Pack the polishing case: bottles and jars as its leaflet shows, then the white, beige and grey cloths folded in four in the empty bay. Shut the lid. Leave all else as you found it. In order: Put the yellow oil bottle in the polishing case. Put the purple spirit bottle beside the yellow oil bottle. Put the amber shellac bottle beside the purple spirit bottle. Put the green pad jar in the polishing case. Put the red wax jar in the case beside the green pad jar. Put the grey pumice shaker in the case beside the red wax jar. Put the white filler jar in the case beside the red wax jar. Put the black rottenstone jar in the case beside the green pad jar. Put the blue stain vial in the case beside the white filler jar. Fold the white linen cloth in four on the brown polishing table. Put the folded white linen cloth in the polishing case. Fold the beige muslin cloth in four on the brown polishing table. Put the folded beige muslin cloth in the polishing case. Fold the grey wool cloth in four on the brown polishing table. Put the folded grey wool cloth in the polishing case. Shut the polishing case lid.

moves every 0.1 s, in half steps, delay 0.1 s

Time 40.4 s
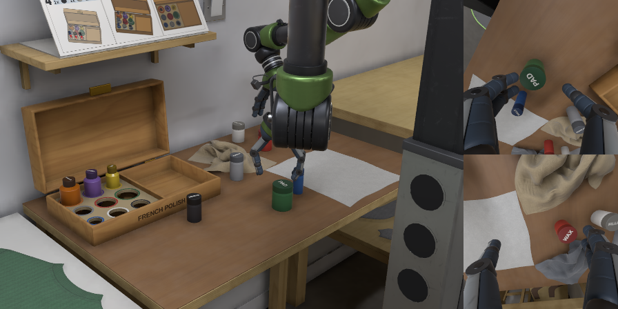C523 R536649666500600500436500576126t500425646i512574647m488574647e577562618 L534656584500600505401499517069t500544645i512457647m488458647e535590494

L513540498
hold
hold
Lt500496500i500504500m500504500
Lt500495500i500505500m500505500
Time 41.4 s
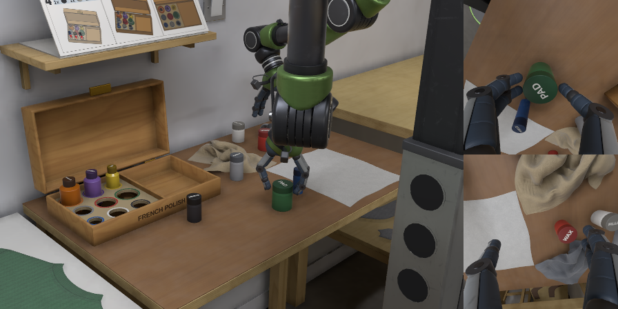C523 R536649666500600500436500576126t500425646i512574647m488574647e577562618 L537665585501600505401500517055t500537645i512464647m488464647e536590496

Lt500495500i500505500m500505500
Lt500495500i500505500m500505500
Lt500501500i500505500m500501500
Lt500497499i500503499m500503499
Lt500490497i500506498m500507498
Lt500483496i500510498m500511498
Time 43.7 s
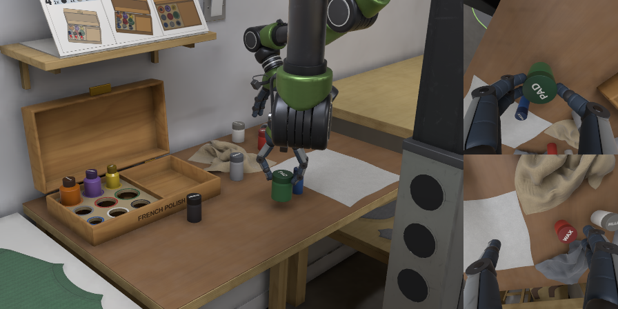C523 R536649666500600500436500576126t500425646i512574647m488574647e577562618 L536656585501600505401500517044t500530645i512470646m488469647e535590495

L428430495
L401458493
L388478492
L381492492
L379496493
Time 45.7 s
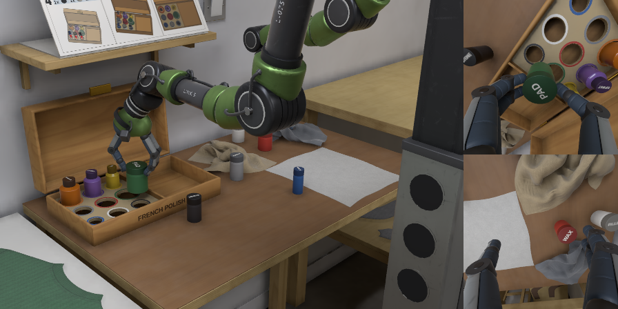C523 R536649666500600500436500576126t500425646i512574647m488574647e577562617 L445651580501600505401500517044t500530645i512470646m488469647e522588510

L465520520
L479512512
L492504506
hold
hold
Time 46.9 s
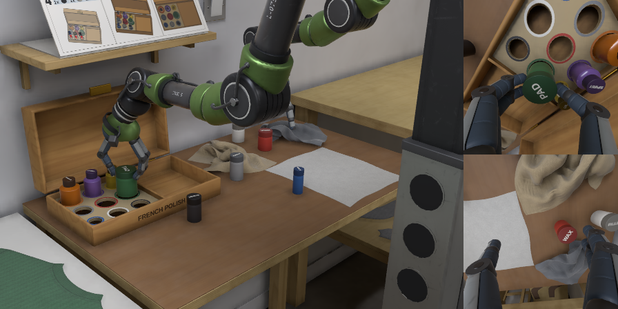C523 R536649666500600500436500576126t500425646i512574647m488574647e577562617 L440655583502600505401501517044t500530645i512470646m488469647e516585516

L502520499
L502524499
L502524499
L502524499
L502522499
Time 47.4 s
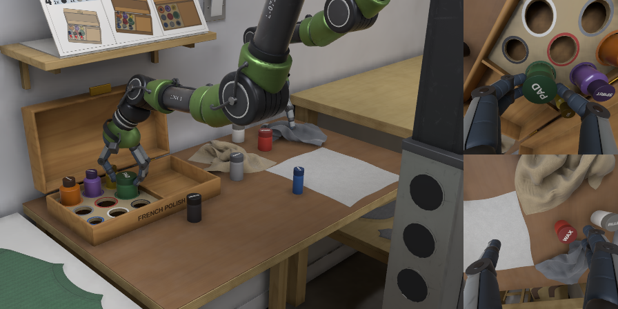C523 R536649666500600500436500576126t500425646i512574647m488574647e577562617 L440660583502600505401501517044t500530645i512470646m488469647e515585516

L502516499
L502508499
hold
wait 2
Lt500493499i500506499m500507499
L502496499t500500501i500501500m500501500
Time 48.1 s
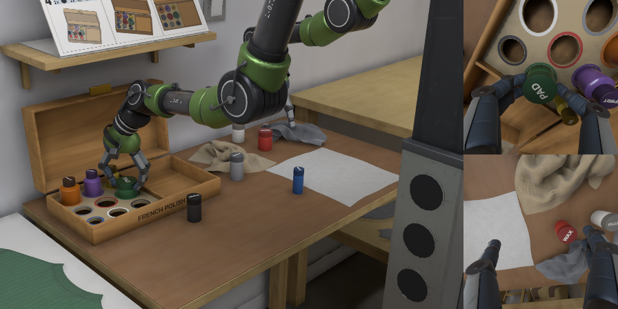C523 R536649666500600500436500576126t500425646i512574647m488574647e577562617 L439663583502600505401501517044t500530645i512470646m488469647e514585517

Lt500501500i500498500m500498500
Lt500502500i500497500m500497500
Lt500503499i500496500m500496500
Lt500506500i500494500m500495500
hold
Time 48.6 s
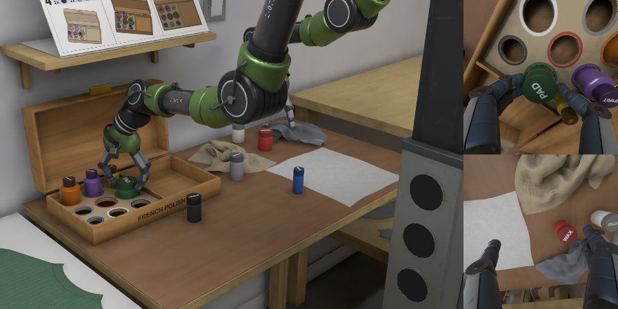C523 R536649666500600500436500576126t500425646i512574647m488574647e577562617 L439663583502600505401501517051t500534645i512466647m488466647e514585517

Li500497500
hold
hold
R501500502508488504500t500502501i500499501m500499501 L502488499
R501500502514474509500t500507503i500495502m500495502 L502476499
R503496500521466512500t500503500i500498500m500498500 L502468499
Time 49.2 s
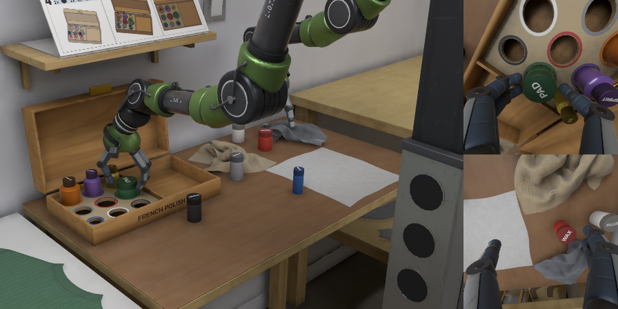C523 R536649666499600502433498574126t500426646i512573647m488573647e577563617 L439662583502600505401501517059t500538645i512463647m488463647e514585517

R504494499521462512500t500504501i500497501m500497501 L502466496
R504492499523462511500t500499498i500500499m500500499 L503466493
R504494502523460511500t500502499i500498499m500498499 L503466493
R502496503520460508500 L503470490
R501496504515458504500t500503499i500497499m500497499 L502474486
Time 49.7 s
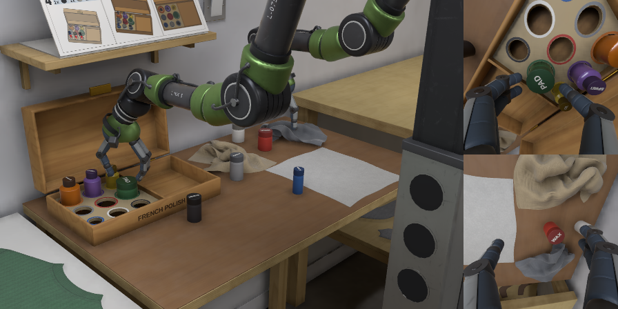C523 R536648667488598515416482552121t500431646i512569647m488569647e584574606 L440655583502600505401501517059t500538645i512463647m488463647e516586515

R499496506512458499500t500504499i500496499m500496499 L503478480
R499494506509456496500t500504500i500496500m500496500 L505482476
R499494506509456491500t500505500i500495500m500495500 L506484474
R499494506509456491500t500504501i500497501m500497501 L506486474
R500494507509456491500t500509501i500494501m500494501 L507488473
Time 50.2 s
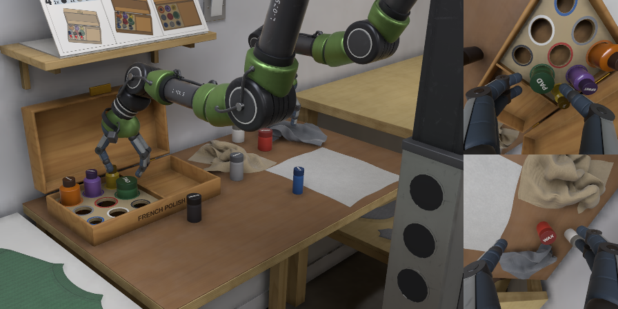C523 R535648669484597518404481522109t500437646i512563647m488563647e587577601 L440651579502600505401501517059t500538645i512463647m488463647e518587512

R500494507507456493500t500504500i500496500m500496500 L507490473
R500494507509456491500 L507490473
R499494506509456491500t500501499i500497499m500497499 L506490471
R499496506509456491500t500500499i500501500m500501500 L506490471
R499496506507454493500t500506500i500497500m500497500 L506490471
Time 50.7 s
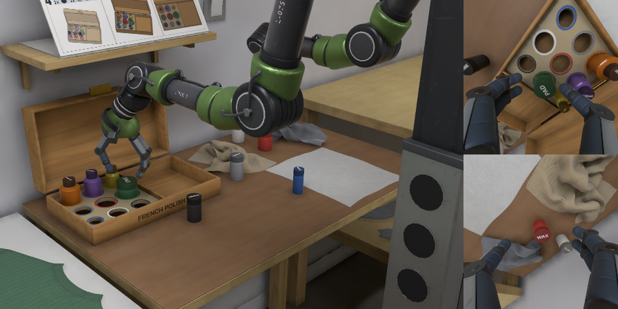C523 R535647670484597519402486489097t500443646i512557647m488557647e588578598 L441649573502600505401501517059t500538645i512463647m488463647e521588509

R499496508507454493500t500501500i500499500m500499500 L507492473
R499498508509456491500t500505500i500495500m500495500 L507492473
R499500508507456493500t500502500i500498500m500498500 L509492471500498500500
R499500508504456492500t500503500 L511494470
R498500511503454493500t500508500i500494500m500494500 L511494470500496500500
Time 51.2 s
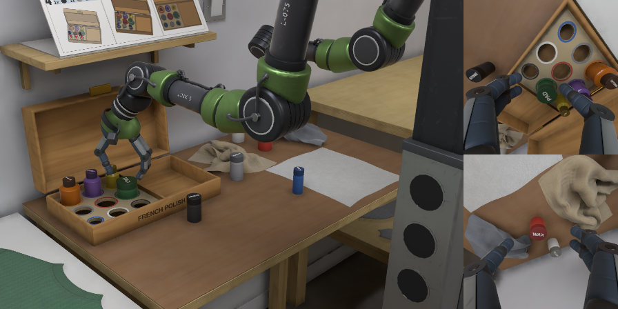C523 R534647672484597518410493457090t500447645i512554647m488554647e589580596 L443648567502600505401501517059t500538645i512463647m488463647e524589505

R499502513501454494500t500503500i500496500m500496500 L512494469
R499504513501454494500i500496500m500496500 L511496467500496500500
R498506511500454497500t500504500i500498500m500498500 L511498467t500499500i500501500m500501500
R497506510502454496500t500510500i500494500m500494500 L511498467500496500500
R497506510501454494500t500502500i500495500m500495500 L514498468
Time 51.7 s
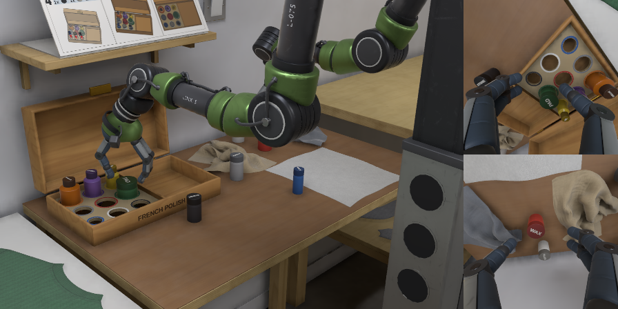C523 R533648675483598512429497429079t500453646i512549647m488549647e591581595 L445647561502600505401501514058t500538645i512463647m488463647e528589501

R498504511501456494500t500502500 L514498468500496500500
R498506511499456496500t500498500i500497500m500497500 L514500468500496500500
R498506511499454496500 L512500469498496501500
R497508510499454496500t500501500i500497500m500497500 L512498469498496501500
R499508508502454496500t500504500 L512498469498496501500
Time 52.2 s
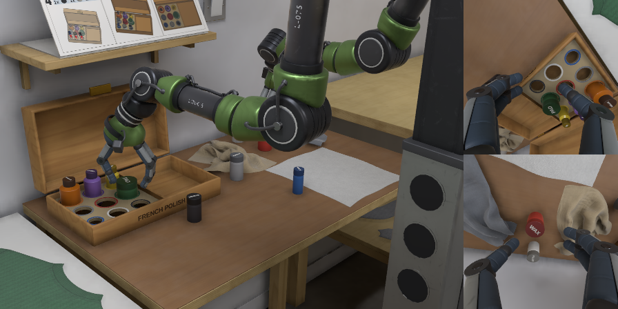C523 R533649677484598506456499410071t500456646i512544647m488544647e593581595 L447647554501600505401501512057t500538645i512463647m488463647e532590498

R499508508502454496500t500503500i500497500m500497500 L512498469500496500500t500499500i500501500m500501500
R499508508502454496500t500503500i500497500m500497500 L514500468500496500500
R497514510501458494500t500508499i500493499m500493499 L514500465
R495536511500470497500t500499500i500499500m500499500 L520498456
R495562511t500498500 L525498445500498500500
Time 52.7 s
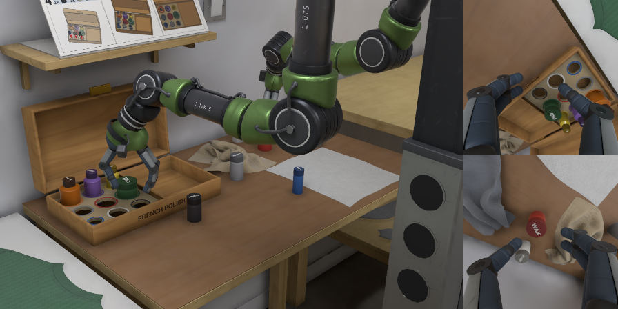C523 R532652679486599502487500401058t500463645i512538646m488538646e594581596 L449647548501600505400501509056t500537645i512464647m488464647e537590494

R497572510 L526498444
R498566504 L525500450
R498542501t500499500 L518500467
hold
hold
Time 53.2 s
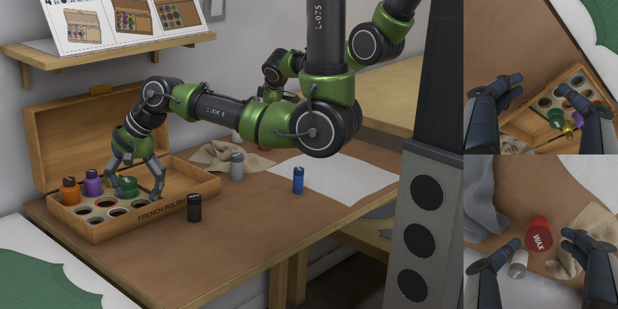C523 R531664681486599501491500400064t500459645i512540647m488540647e590578601 L454647538501600505400501508056t500537645i512464647m488464647e545589490

Rt500504500i500496500m500496500
Rt500505500i500495500m500495500
Rt500505500i500495500m500495500
Rt500505500i500495500m500495500
Rt500505500i500495500m500495500
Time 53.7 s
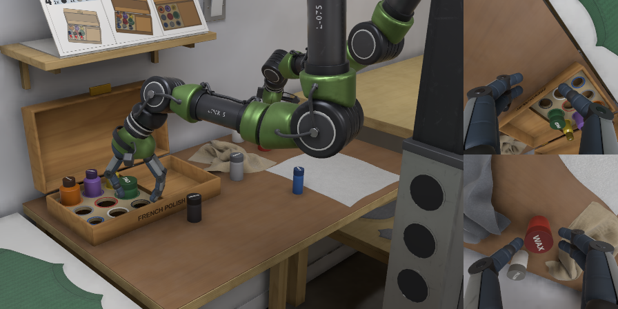C523 R531665681486599501491500400055t500464645i512535647m488535647e590578601 L454647538501600505400501508056t500537645i512464647m488464647e545589489

Rt500505500i500495500m500495500
Rt500505500i500495500m500495500
Rt500505500i500495500m500495500
Rt500505500i500494500m500494500
Rt500505500i500494500m500494500
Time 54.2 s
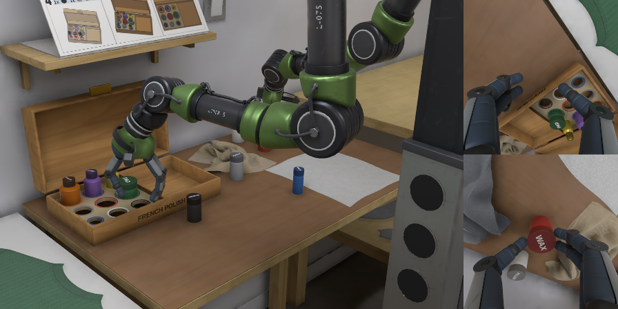C523 R531665681486599501491500400041t500471646i512528647m488528647e590578601 L454647538501600505400501508056t500537645i512464647m488464647e545589489

Rt500501500i500499500m500499500
Rt500507498i500495498m500496498
Rt500513496i500491497m500492497
Rt500517494i500487496m500488496
R502498499t500515495m500488497
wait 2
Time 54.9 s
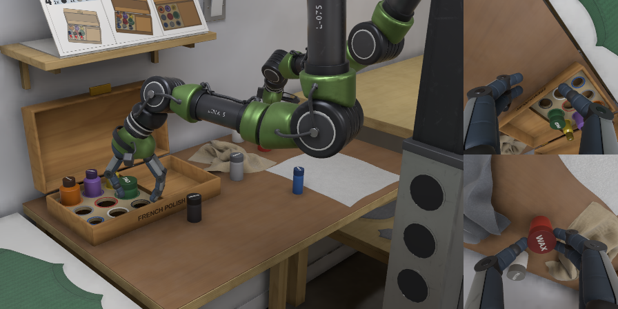C523 R531665681486599501491500400036t500473645i512527647m488526646e590578601 L454647538501600505400501508056t500537645i512464647m488464647e545589489

hold
hold
hold
R503496498
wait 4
R502476499
R502452499
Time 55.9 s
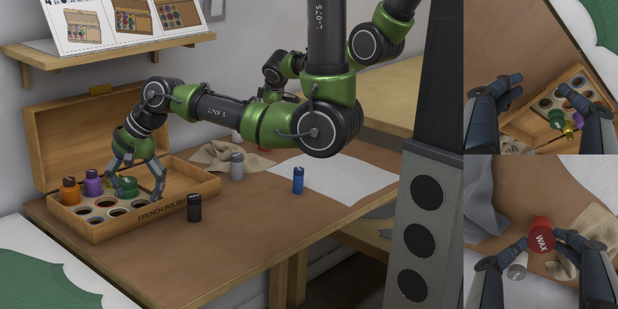C523 R531665681486599501491500400036t500473645i512527647m488526646e590578601 L454647538501600505400501508056t500537645i512464647m488464647e545589489

R500428493
R497414482500498500500
R491418457500494500500
R486428433500488500500
R481446412500486500500
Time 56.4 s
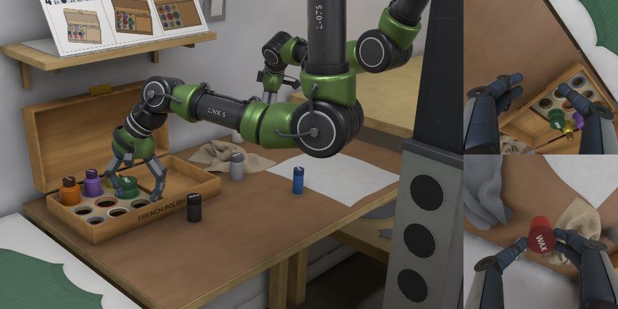C523 R530650677486599501493500400036t500473645i512527647m488526646e594581596 L454647538501600505400501508056t500537645i512464647m488464647e545589489

R479456406499484498500
R479464409497484500500
R482468417497486500500
R484474430498488501500
R488480442500490500500
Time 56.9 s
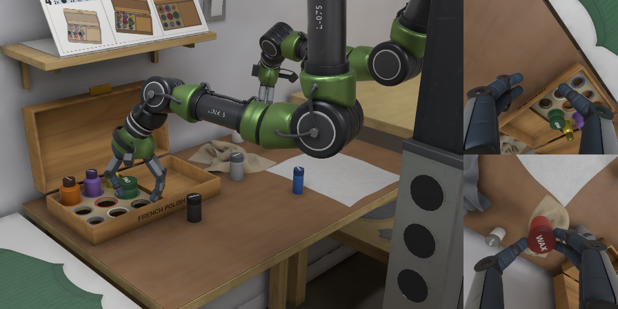C523 R526641659486599499504500400036t500473645i512527647m488526646e599586585 L454647538501600505400501508056t500537645i512464647m488464647e545589489

R493486463 L502498499
hold
R500496493
hold
hold
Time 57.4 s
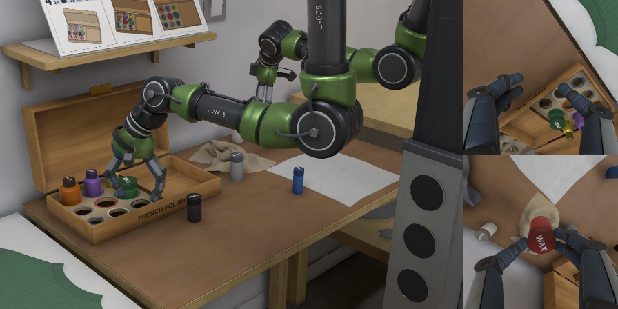C523 R524639653486599499507500400036t500473645i512527647m488526646e601587582 L454647538501600505400501508056t500537645i512464647m488464647e545589489

hold
B500504500
B500514500
B500529500
B500542500
R490496490 B500549500
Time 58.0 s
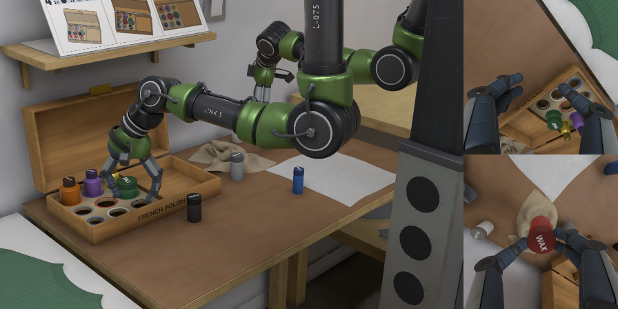C523 R521640650486599498507499400036t500473645i512527647m488526646e596587578 L451646535500600505400500508056t500537645i512464647m488464647e541589486

B500551500
B500546500
B500536499
B500522499
hold
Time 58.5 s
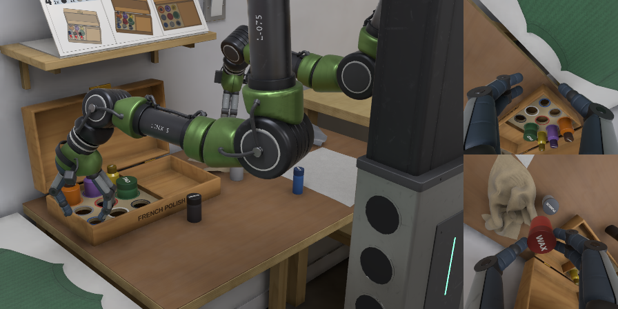C523 R499639632487599499507500400036t500473645i512527647m488526646e577587562 L429648517502600506400501508056t500537645i512464647m488464647e522589470

hold
hold
hold
hold
hold
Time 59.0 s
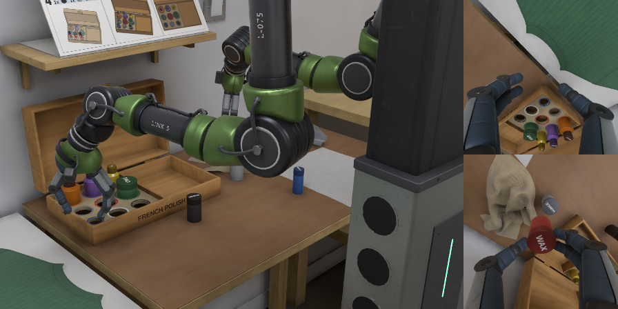C523 R501640633486599499507500400036t500473645i512527647m488526646e576587561 L430646518501600505400500508056t500537645i512464647m488464647e521589469

hold
hold
hold
hold
hold
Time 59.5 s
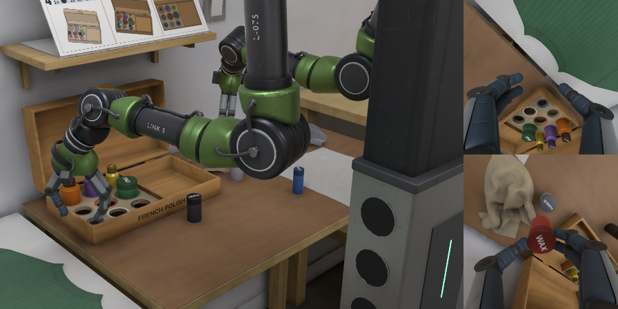C523 R499639632486599499507500400036t500473645i512527647m488526646e576587561 L429647517501600505400501508056t500537645i512464647m488464647e520589469

hold
hold
hold
L502498499
Re498508501 Le498508501
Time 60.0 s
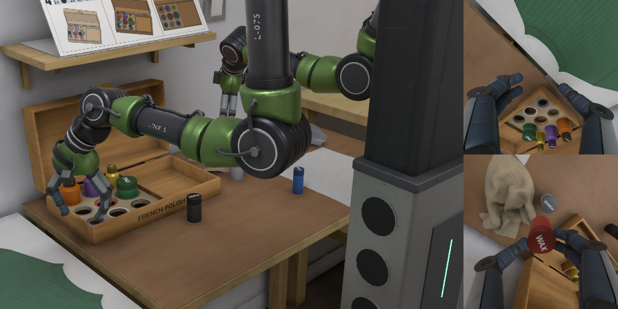C523 R500639632486599499507500400036t500473645i512527647m488526646e576587561 L429647517501600505400501508056t500537645i512464647m488464647e521589469

Re498516501 Le498516501
R502496499e497522502 Le498524501
Re497528502 L502496499e498528501
Re497532502 Le498534501
Re495538504 Le497540502
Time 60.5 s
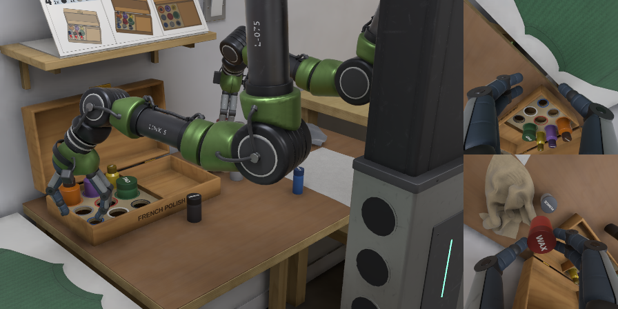C523 R500639632486599499507500400036t500473645i512527647m488526646e576590561 L429647517501600505400501508056t500537645i512464647m488464647e521592469

Re494542505 Le495544504
Re494546505 Le494550505
Re492548506 Le492552506
Re490550507 Le492554506
Re489550508 Le489554505
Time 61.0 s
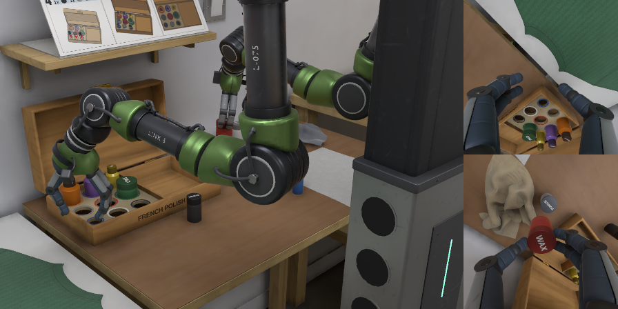C523 R500639632486599499507500400036t500473645i512527647m488526646e575599562 L429647517501600505400501508056t500537645i512464647m488464647e520602469

Re489550508 Le487556507
Re488550511 Le486556508
Re488550511 Le484556509
Re487548512 Le483556510
Re485548513 Le483556510
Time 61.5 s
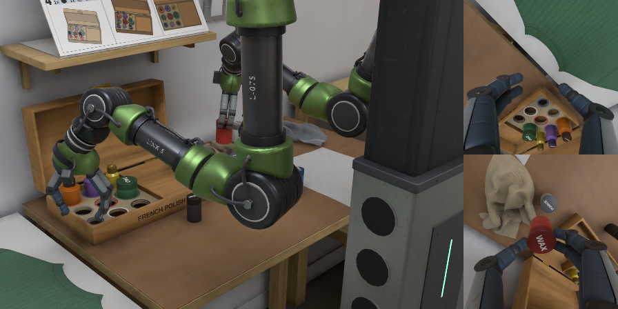C523 R500639632486599499507500400036t500473645i512527647m488526646e573609563 L429647517501600505400501508056t500537645i512464647m488464647e518613470

Re485548513 Le481556511
Re485544513 Le481552511
Re487538512 Le481546511
Re488530511 L502500499e483538510
R502500499e489526508 Le486532508
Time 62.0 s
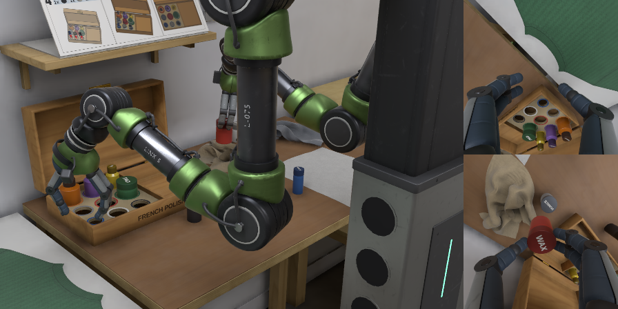C523 R500639632486599499507500400036t500473645i512527647m488526646e570619565 L429647517501600505400500508056t500537645i512464647m488464647e515624472

Re492520506
L502500499
Re495510504 Le494512505
hold
Rt500513497i500486496
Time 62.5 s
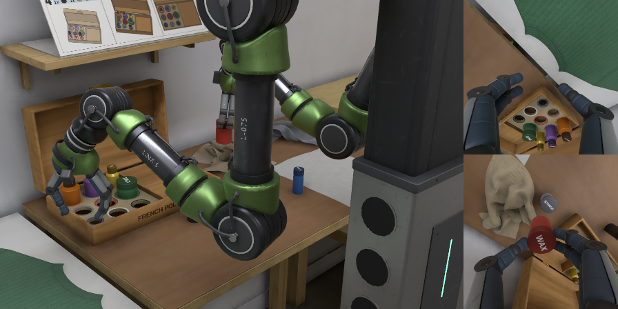C523 R500639632486599499507500400036t500473645i512527647m488526646e569623567 L429647517501600505400501508056t500537645i512464647m488464647e513629473

hold
hold
R488500479 L499500496
R474500457 L495500494
R456502433 L491500491
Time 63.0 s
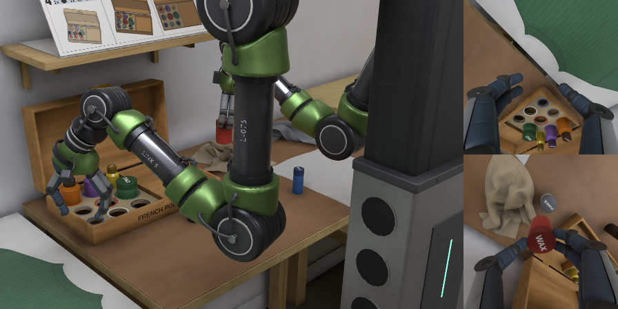C523 R499639631486599499507500400037t500473645i512527646m488526646e568623567 L429647517501600505400501508056t500537645i512464647m488464647e513630473

R445502417 L489500488
R435504406 L488500487
R431504402 L487498485
R431502402 L487498485
R432502399 L486498488
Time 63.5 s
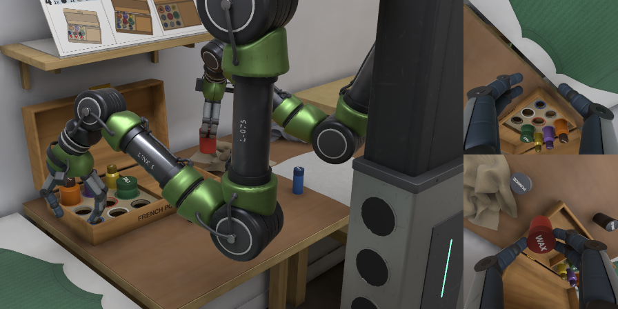C523 R487640615486599499507500400037t500473645i512527646m488526646e565623562 L427647515501600505400501508056t500537645i512464647m488464647e512630474

R432504399 L486498488
R432504399 L486498488
R430504400 L488500487
R428504401 L488500487
R425506406 L491500487
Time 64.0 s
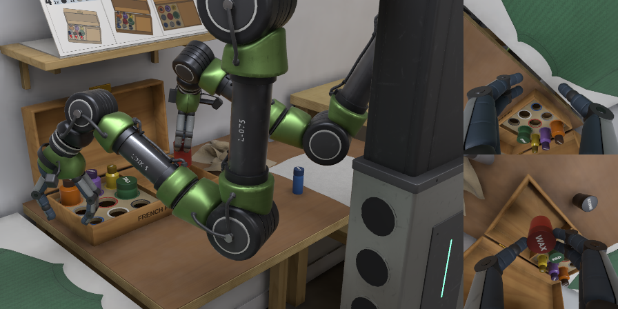C523 R472641594487599499507500400037t500473645i512527646m488526646e557621556 L423647512501600505400501508056t500537645i512464647m488464647e510630475

R421510411 L493498490
R414512419
R409516422
R407518426
R406520432
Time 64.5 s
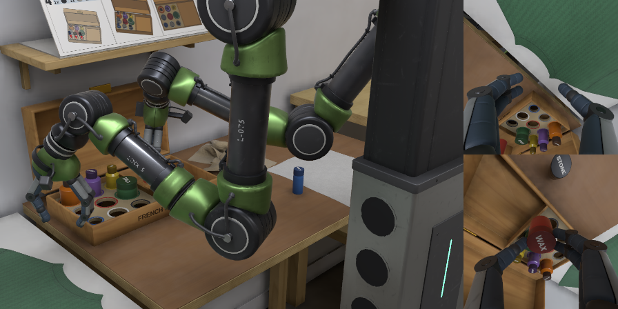C523 R455644576487599499507500400037t500473645i512527646m488526646e545615550 L422647511501600505400501508056t500537645i512464647m488464647e509630475

R408524448
R412528467
R430532499
R448532523 L503498500
R466528535
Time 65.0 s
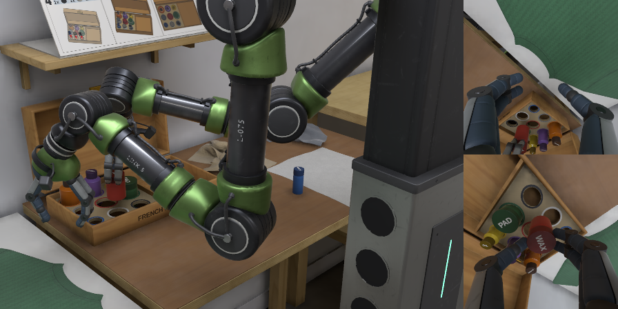C523 R435650566487599499507500400037t500473645i512527646m488526646e530604547 L421647511501600505400501508056t500537645i512464647m488464647e509630475

R476522532
R487512519
hold
hold
R503498500
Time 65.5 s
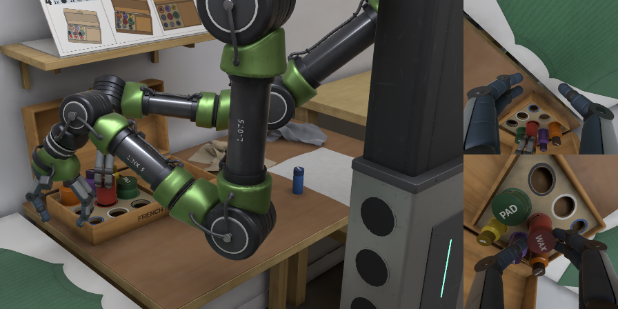C523 R430654571487599499507500400037t500473645i512527646m488526646e525598549 L421647511501600505400501508056t500537645i512464647m488464647e509630475

hold
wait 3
L504498502
hold
hold
hold
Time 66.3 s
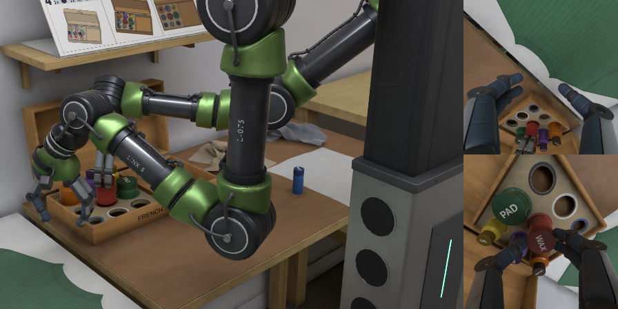C523 R430655571486599499507500400037t500473645i512527646m488526646e525599549 L422647511501600505400501508056t500537645i512464647m488464647e509630475

R502500503498500501500
R501502504
R501506504
R501508502
R503514500
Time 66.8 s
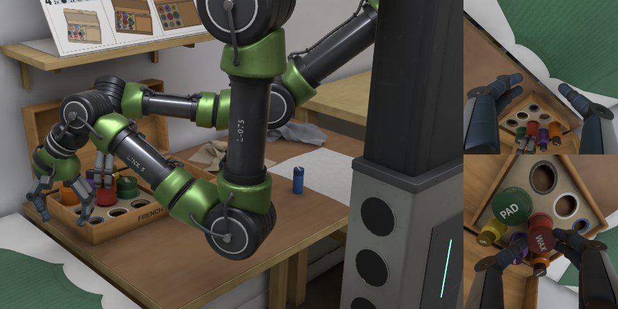C523 R429655572486599498507499400037t500473645i512527646m488526646e525598550 L422647511501600505400501508056t500537645i512464647m488464647e509630475

R503518500
R503522500
R503524500
R503524500
R503524500
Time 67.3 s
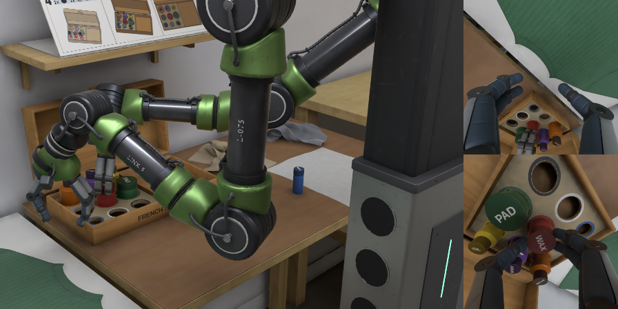C523 R429660572486599498507499400037t500473645i512527646m488526646e525598550 L422647511501600505400501508056t500537645i512464647m488464647e509630475

R504516499
hold
hold
hold
Rt500511497i500490497m500491498
R504496502t500504499i500497499m500497499
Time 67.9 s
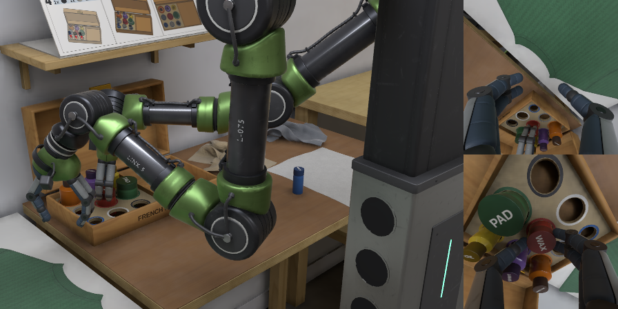C523 R429663572486599498507499400037t500473645i512527646m488526646e524598550 L422647511501600505400501508056t500537645i512464647m488464647e509630475

Rt500499500i500501500m500501500
Rt500498500i500502500m500502500
Rt500497500i500503500m500503500
Rt500496500i500504500m500504500
Rt500495500i500505500m500505500
Rm500504500
